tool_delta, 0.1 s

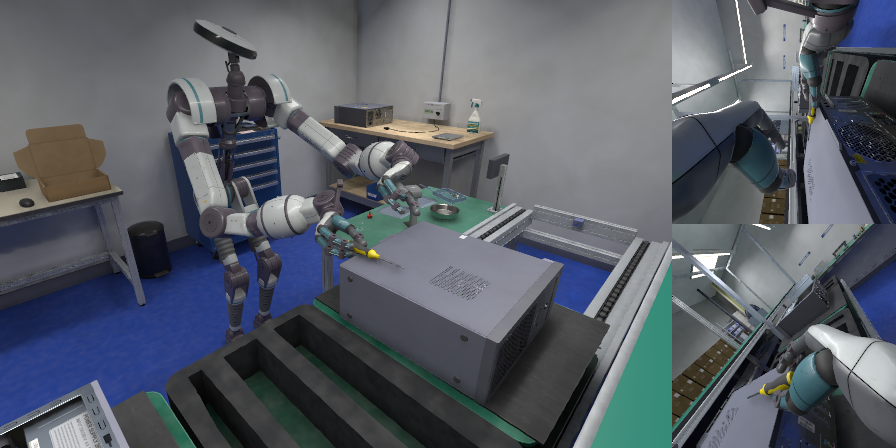R 45 460 878, 69 17 -71, -72 0 -70, 29, tips 22 33 153, 34 82 154, 9 82 154. L 194 388 952, 38 48 -80, 77 32 56, 24, tips 21 -27 153, 22 -89 155, 9 -54 93. Base. Camera 1496, 0 41 91, 100 1 0

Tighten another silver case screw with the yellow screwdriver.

R500500500500500500493t500504500i500496500m500496500 L500500500500500500499t500500500i500500500m500500500 B500500500
